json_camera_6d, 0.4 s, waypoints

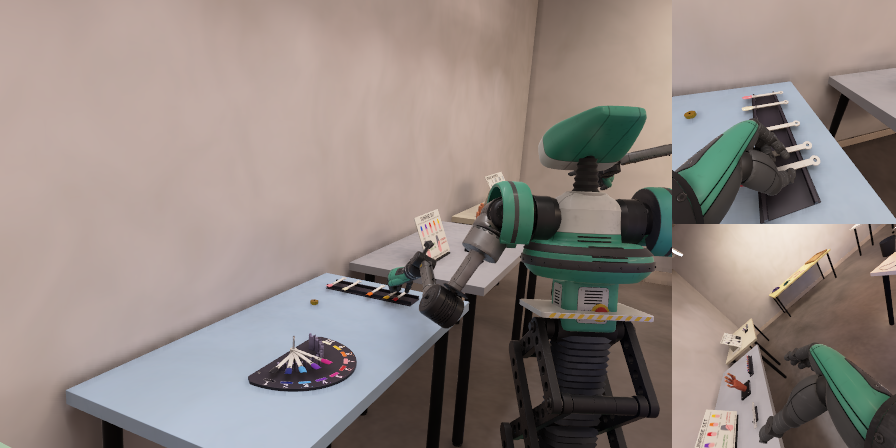R 851 -165 1979, -41 15 90, 91 8 40, 96, tips 15 -12 123, 21 106 124, 4 106 125, -13 107 122, -28 104 102. L 237 233 2073, 19 70 68, 89 17 -42, 6, tips 15 -31 125, 16 -62 126, 7 -43 74, -10 -40 66, -21 -39 60. Base. Camera 677, 4 -98 -20
{"right": {"position": [0.851, -0.165, 1.979], "rotation": [0.013, -0.986, 0.166, 0.914, 0.079, 0.399], "gripper": 0.096, "thumb": [0.015, -0.012, 0.123], "index": [0.021, 0.106, 0.124], "middle": [0.004, 0.106, 0.125], "ring": [-0.013, 0.107, 0.122], "little": [-0.028, 0.104, 0.102]}, "left": {"position": [0.237, 0.233, 2.073], "rotation": [0.416, -0.690, 0.592, 0.889, 0.171, -0.425], "gripper": 0.006, "thumb": [0.015, -0.031, 0.125], "index": [0.016, -0.062, 0.126], "middle": [0.007, -0.043, 0.074], "ring": [-0.010, -0.040, 0.066], "little": [-0.021, -0.039, 0.060]}, "base": [0.000, 0.000, 0.000]}

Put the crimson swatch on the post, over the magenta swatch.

{"right": {"position": [0.851, -0.165, 1.979], "rotation": [0.013, -0.986, 0.164, 0.913, 0.078, 0.399], "gripper": 0.096, "thumb": [0.015, -0.012, 0.123], "index": [0.021, 0.106, 0.124], "middle": [0.004, 0.106, 0.125], "ring": [-0.013, 0.107, 0.122], "little": [-0.028, 0.104, 0.102]}, "left": {"position": [0.237, 0.248, 2.077], "rotation": [0.415, -0.691, 0.592, 0.890, 0.171, -0.424], "gripper": 0.006, "thumb": [0.015, -0.031, 0.125], "index": [0.016, -0.062, 0.126], "middle": [0.006, -0.043, 0.074], "ring": [-0.010, -0.040, 0.066], "little": [-0.022, -0.039, 0.059]}, "base": [0.000, 0.000, 0.000]}
